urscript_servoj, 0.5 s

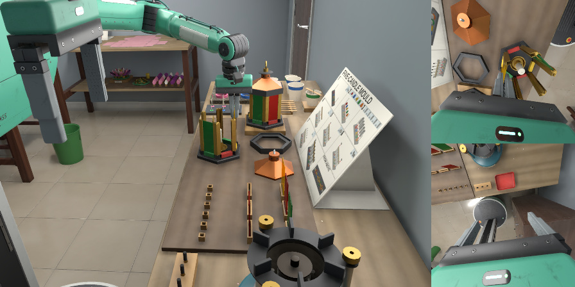R joints 125 67 -101 129 -67 98 -118, 404 -296 433, 0 0 -100, 0 -100 0, 110. L joints 72 61 -85 101 79 -80 -51, 566 371 157, 1 0 -100, -100 2 -1, 2. Torso joints 731. Base. Camera 594 -660 575, -8 89 -45, 100 7 -3
servoj([2.1748, 1.1771, -1.7684, 2.2602, -1.1647, 1.7038, -2.0544]) # right
rq_move(0) # right
servoj([1.2612, 1.0726, -1.4905, 1.7656, 1.3789, -1.4009, -0.8905]) # left
rq_move(251) # left
set_torso([0.731])
set_base([0.000, 0.000, 0.0000])

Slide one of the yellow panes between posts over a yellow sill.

servoj([2.1744, 1.1764, -1.7687, 2.2593, -1.1649, 1.7037, -2.0547]) # right
servoj([1.2269, 1.0601, -1.4990, 1.7441, 1.3540, -1.3623, -0.8942]) # left
rq_move(255) # left
set_base([0.000, 0.000, -0.0002])
